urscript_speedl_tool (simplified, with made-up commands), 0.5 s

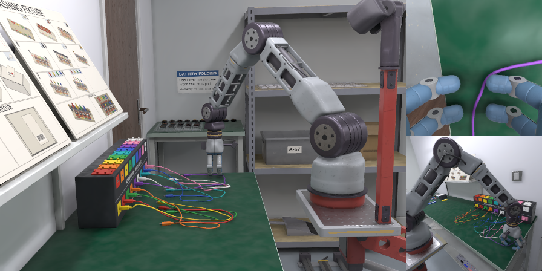R 35 474 1827, -1 100 0, -5 0 -100, 27, tips 19 -22 132, 18 21 131, -18 20 131, -18 -21 130. Base. Camera 476, 0 17 99, 100 2 0

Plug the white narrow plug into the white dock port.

speedl(in_tool([-0.001, 0.001, -0.034, 0.00, 0.00, 0.00]), a=5)
rq_move(198)
set_thumb([0.000, 0.003, -0.003])
set_index([0.000, -0.004, -0.001])
set_middle([0.000, -0.002, 0.001])
set_ring([0.000, 0.002, 0.001])
set_base([0.000, 0.000, 0.000])
